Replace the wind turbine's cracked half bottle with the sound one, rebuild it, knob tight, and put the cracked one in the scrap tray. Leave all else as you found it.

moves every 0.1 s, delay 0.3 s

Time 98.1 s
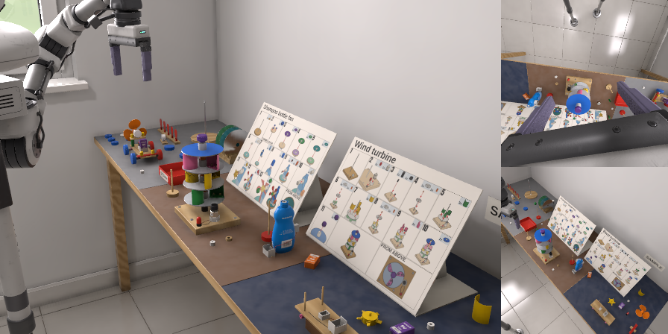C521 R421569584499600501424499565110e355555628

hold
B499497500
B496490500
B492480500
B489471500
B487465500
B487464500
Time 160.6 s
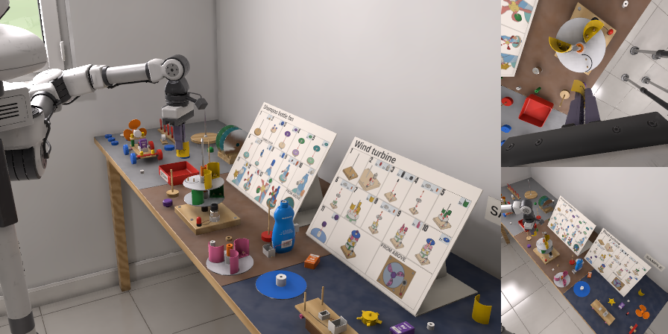C521 R444626615500600500467500406004e356583619

R468524538500515500500
R469525538500514500500
R470527537501513500500
R471528535501513500500e480521495
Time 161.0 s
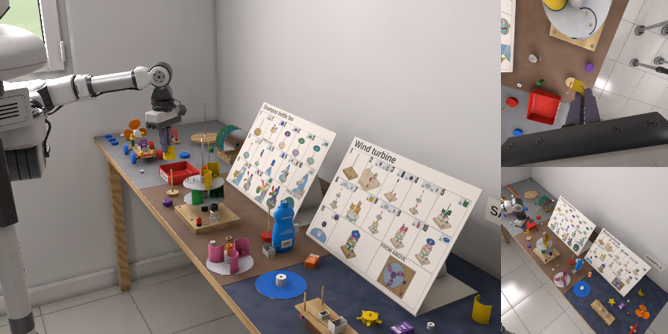C521 R431635631500600500448500415004e343590618

R472531533500513500500
R476534529500511500500
R480534524501509500500
R487528515501506500500
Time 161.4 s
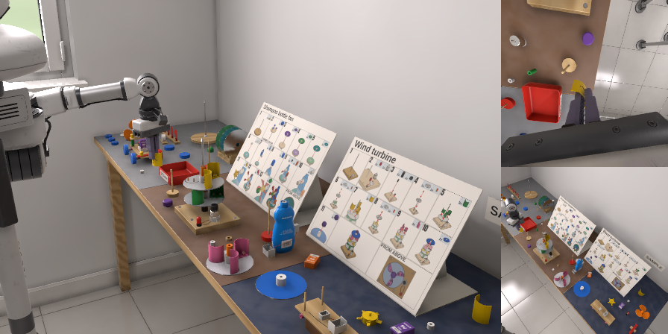C521 R419646646500600500433500426004e334598617

R494521507
R499511502
hold
hold
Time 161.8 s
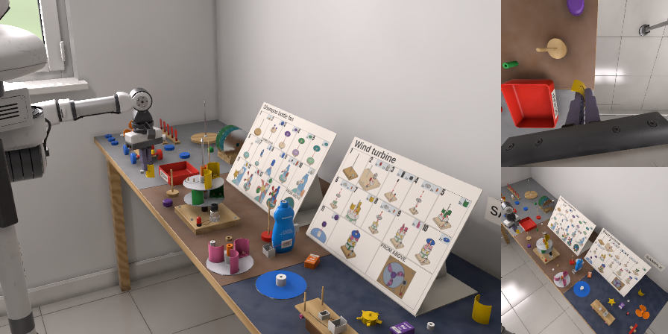C521 R412658654500600500425500434004e329606615

hold
R500506501
R500513501
R500519500499500500500
R500520500
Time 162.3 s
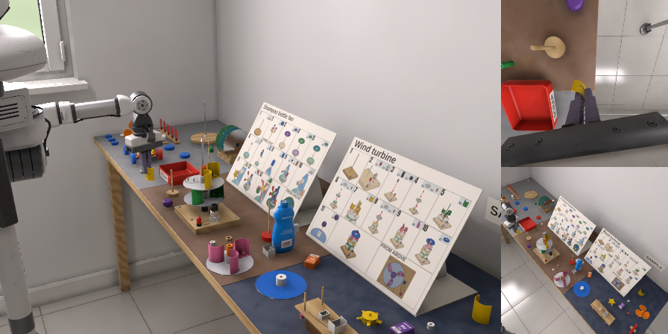C521 R411661654500600500425500434004e329607615

R500518500
R500513500
R500507500
R500503500500500500511
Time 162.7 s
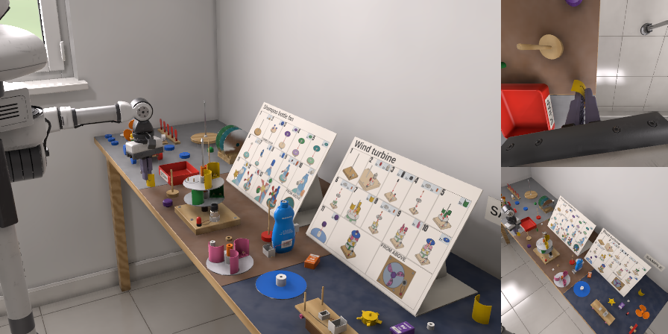C521 R411667655500600499425500434004e329610615

hold
hold
hold
hold
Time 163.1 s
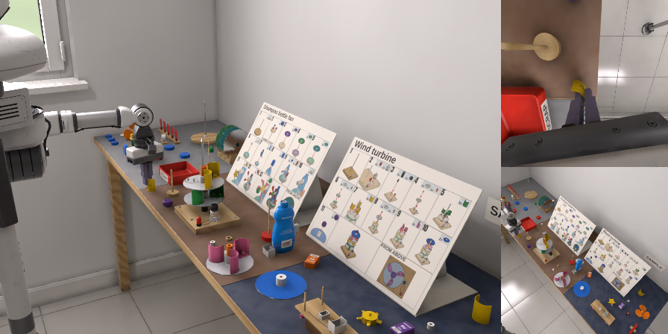C521 R411671655500600499425500434004e329612615

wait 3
R500492500
R500483500
R500470500
R500460500
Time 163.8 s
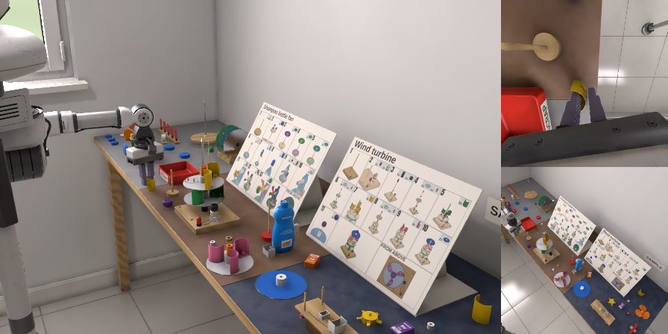C521 R411671655500600499425500434015e329612615

R500453501
R500451501e503478501
R500450500e502479500
R500450500
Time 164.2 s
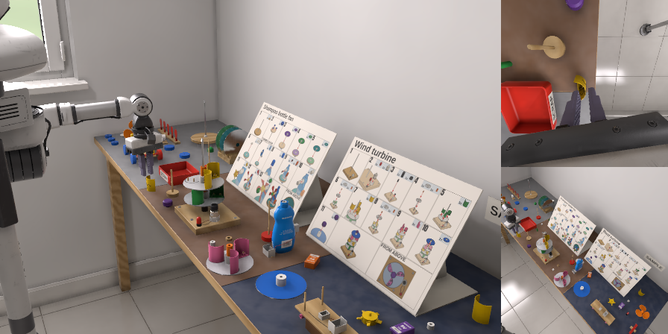C521 R412660655500600499425500434015e329606615

R499452501e504467498
R500455501e503461495
R500465500
R500476500
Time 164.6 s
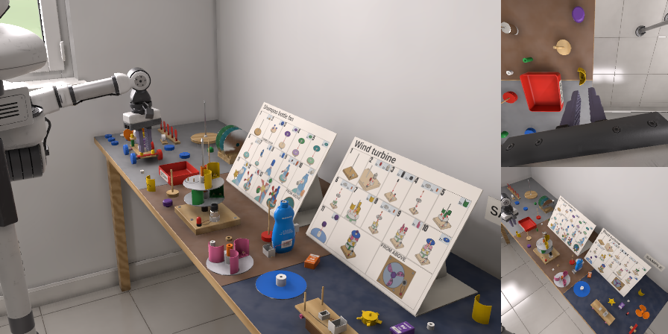C521 R411639654501600499425500434015e330597615

R500489500
R500496501
hold
hold
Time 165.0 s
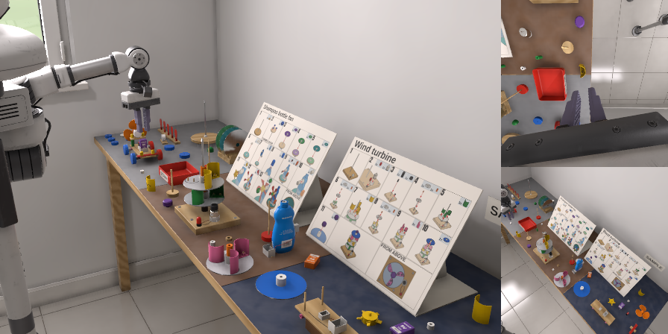C521 R412624654501600499425500434015e332585614

hold
B501497498
B503493493
B505488488
B507482483
